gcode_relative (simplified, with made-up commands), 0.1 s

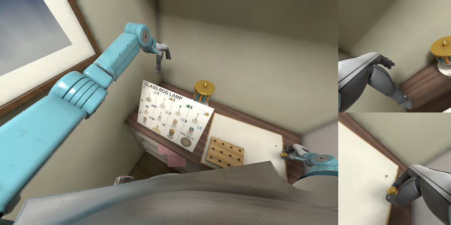R 177 -684 38, 0 0 -100, 71 -70 0, 9, tips 15 29 124, 15 63 125, 7 43 69. L 656 -57 356, 10 -11 -99, -80 58 -15, 96, tips 15 12 123, 21 -106 124, 4 -106 125. Base. Camera 99 -10 701, 57 -8 -82, -14 -99 0

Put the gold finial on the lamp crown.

T1 G91 G1 X11.0 Y10.2 Z11.7 A0.0 B0.0 C2.0 S0.0
